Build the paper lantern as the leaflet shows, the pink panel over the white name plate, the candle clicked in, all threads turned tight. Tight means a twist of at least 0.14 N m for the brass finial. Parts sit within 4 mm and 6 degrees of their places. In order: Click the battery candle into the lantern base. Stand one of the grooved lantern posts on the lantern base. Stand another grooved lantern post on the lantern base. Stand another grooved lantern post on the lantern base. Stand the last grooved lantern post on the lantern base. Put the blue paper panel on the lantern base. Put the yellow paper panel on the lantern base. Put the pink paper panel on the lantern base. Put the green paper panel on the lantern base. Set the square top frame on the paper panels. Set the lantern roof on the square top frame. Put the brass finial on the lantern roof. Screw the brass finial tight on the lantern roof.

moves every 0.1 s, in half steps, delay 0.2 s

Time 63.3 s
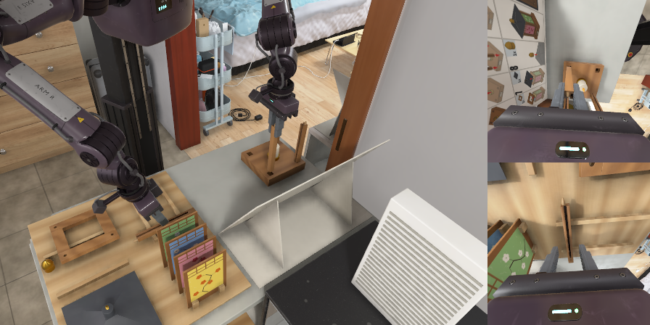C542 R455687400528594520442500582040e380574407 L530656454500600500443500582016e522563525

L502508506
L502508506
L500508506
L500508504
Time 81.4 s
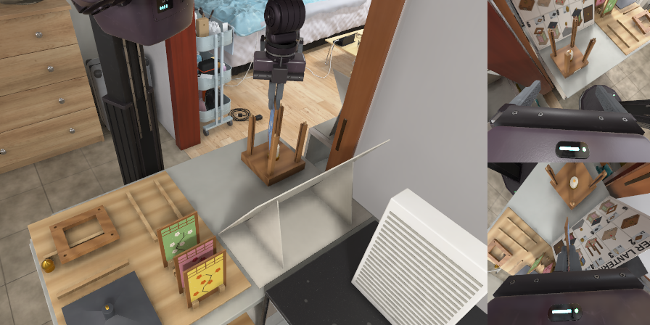C542 R526620435500600499600500502003e452534423 L537640526497576436400500505110e506571637

R543492608500462500500
R544492605500462500500
R542494606502462499500
R535502594502468499500
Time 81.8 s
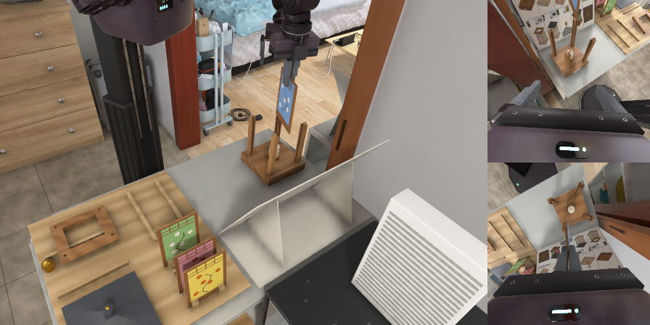C542 R535618457500600499596500529003e464533437 L537640526497576436400500505110e506571637

R528510575502474499500
R520518552502480499500
R509522531501488497500
R503522514499494498500
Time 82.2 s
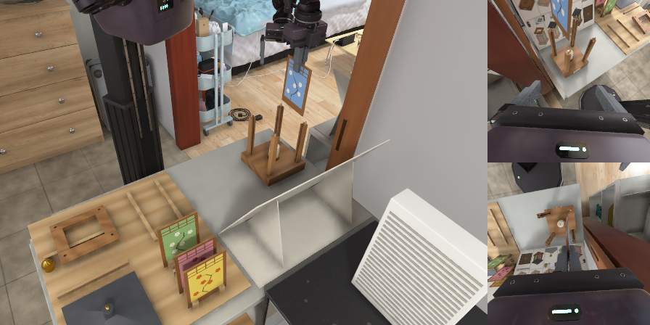C542 R545619479499600500584500554003e474535453 L537640526497576436400500505110e506571637

R497518503
R496510500
hold
hold
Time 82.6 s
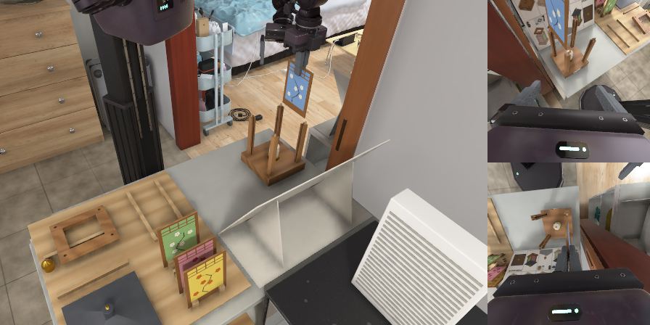C542 R546624482500600500582500557003e476537457 L537640526497576436400500505110e506571637

hold
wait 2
R493498494 L496500495
hold
L495498498
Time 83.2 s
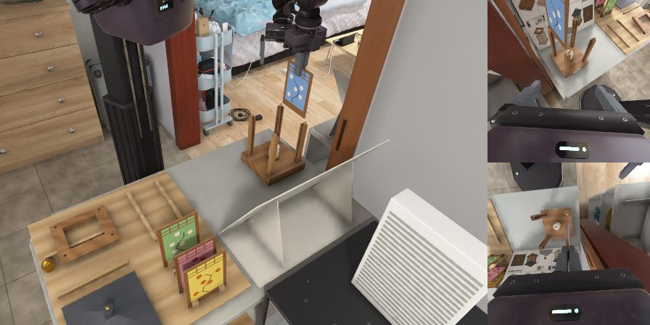C542 R546624482500600500582500557003e476538456 L537640526497576436400500505110e506571637

hold
R496500500
hold
hold
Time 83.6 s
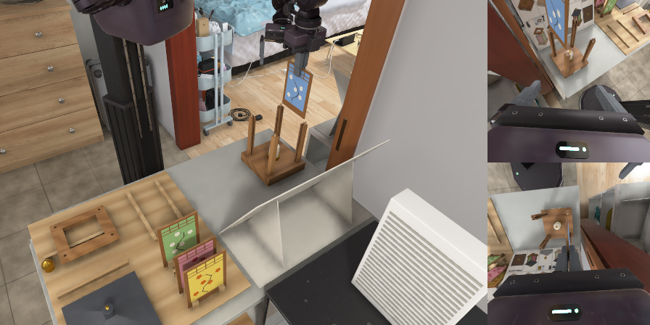C542 R546624482500600500582500557003e476538456 L537640525497576436400500505110e507571637

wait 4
R496500500
R496504500
R496508500
R494510500
